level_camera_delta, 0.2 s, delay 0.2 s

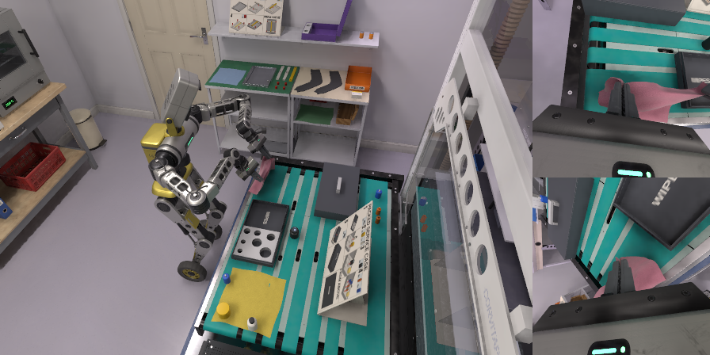R -79 1235 1198, 60 80 0, -69 52 -50, 2. L -35 1236 1367, 60 75 -28, -42 0 -91, 2. Base. Camera 1370, -3 71 70, 100 4 0

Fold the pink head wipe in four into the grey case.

R559536483500500500498 L559536484500500500498 B500500500
